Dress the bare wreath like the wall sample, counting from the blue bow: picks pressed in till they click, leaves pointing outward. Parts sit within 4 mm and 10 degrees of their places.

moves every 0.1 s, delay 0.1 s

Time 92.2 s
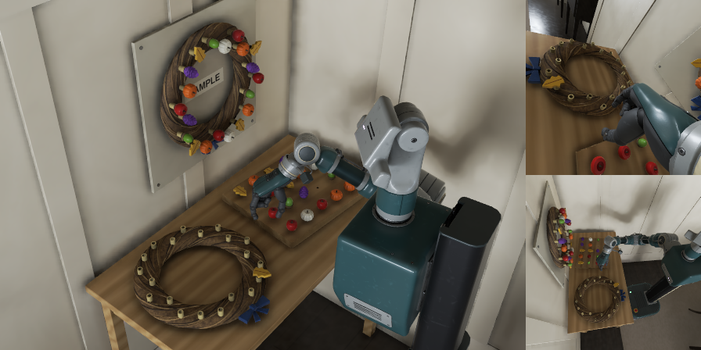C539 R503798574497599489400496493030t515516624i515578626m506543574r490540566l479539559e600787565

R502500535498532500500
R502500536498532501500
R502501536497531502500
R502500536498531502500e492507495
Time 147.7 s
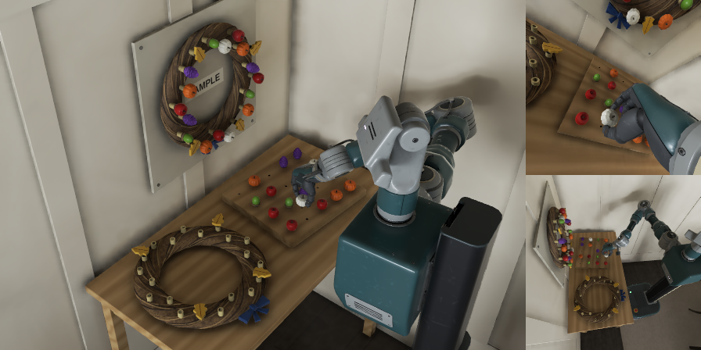C539 R526796589497600504443495582021t515521624i515570625m506544565r490542558l478541553e621728584

R459492454500503500500e428491519
R462495451500503500500
R466496449501503500500
R470498446500503499500e424502497
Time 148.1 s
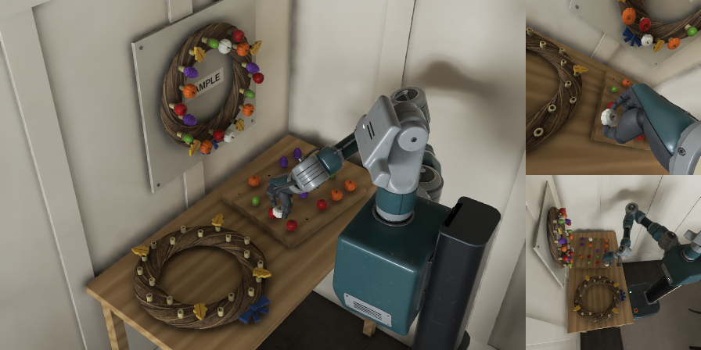C539 R509792570497600504447495585021t515521624i515570625m506544565r490542558l478541553e592727592

R475498444500504499500e425503490
R479498442501504500500e426503483
R483500439500503500500e427502474
R486501441500503500500e429488469
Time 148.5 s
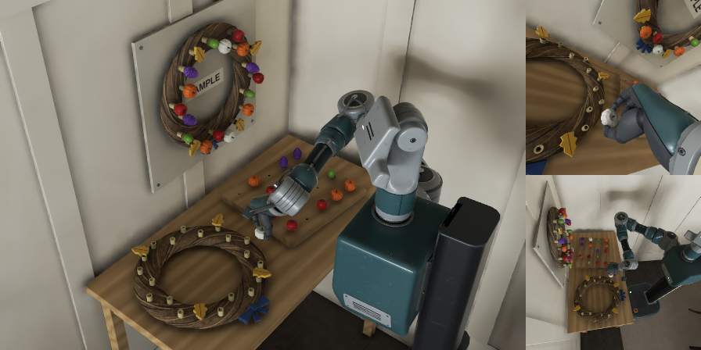C539 R498791547498600504452495587021t515521624i515570625m506544565r490542558l478541553e559729588

R489502446500503499500
R491504456
R495507470500501500500
R497507484500501500500
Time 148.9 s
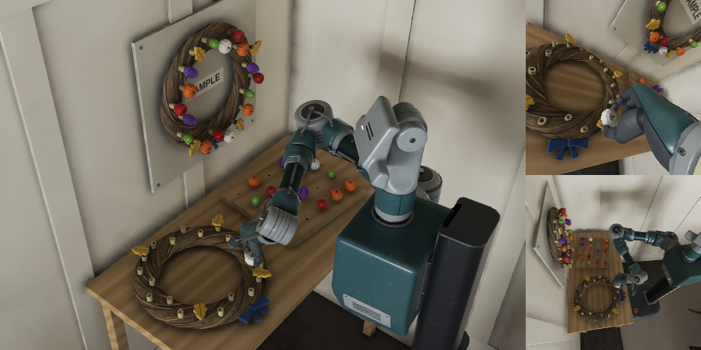C539 R492791524499600504455495589021t515521624i515570625m506544565r490542558l478541553e533729575

R499508493
R500507497t501507499
R500506499
hold
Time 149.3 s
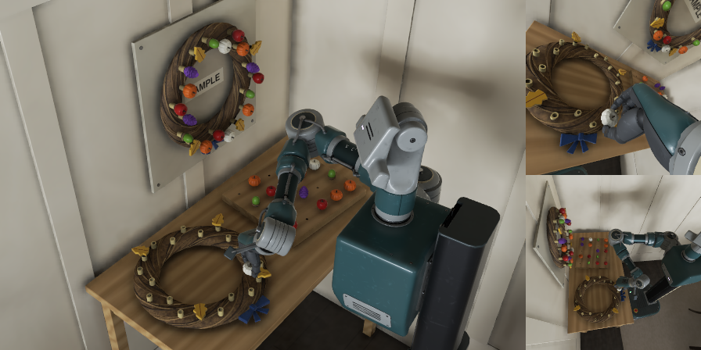C539 R491794520499600504456495590021t515521624i515570625m506544565r490542558l478541553e529732572

hold
hold
R501512498500500501500e498495499
R502522498e496496497
